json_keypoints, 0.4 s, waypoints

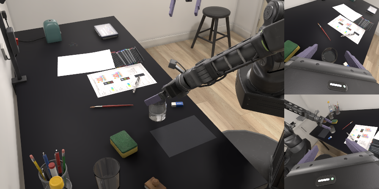R 474 -95 293, -9 84 -54, 99 0 -16, 110. L 446 325 112, 69 -21 -69, -29 -96 0, 110. Camera 163 1155 766, 31 -74 -60, -93 -38 -1
{"right": {"points": [484.1, -195.8, 357.4, 409.4, -95.3, 303.0, 537.7, -95.3, 282.2]}, "left": {"points": [362.9, 350.0, 195.1, 427.0, 262.4, 112.4, 464.8, 386.8, 112.2]}}

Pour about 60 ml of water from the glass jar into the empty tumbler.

{"right": {"points": [484.2, -195.6, 357.3, 409.6, -95.1, 302.9, 537.9, -95.1, 282.2]}, "left": {"points": [360.9, 349.9, 135.8, 428.8, 273.1, 53.2, 459.6, 376.7, 52.9]}}
